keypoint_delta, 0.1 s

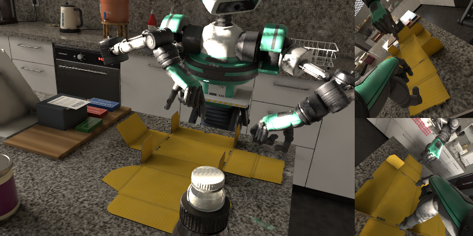R 43 356 873, -8 99 -9, 90 3 -44, 72, tips 15 -12 123, 15 105 123, 6 43 75, -10 40 66, -21 39 60. L 271 417 775, -12 99 3, 93 12 -36, 18, tips 17 -24 106, 17 -70 108, 6 -43 74, -10 -40 66, -21 -39 60. Base. Camera 474, 2 40 92, 100 -5 0

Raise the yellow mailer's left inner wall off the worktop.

R520537495496498498495500496t500500500i500501500m500500500r500500499l500500500 L539510484490499504498498501t500500500i500500500m500500499r500500500l501500499 B500500500
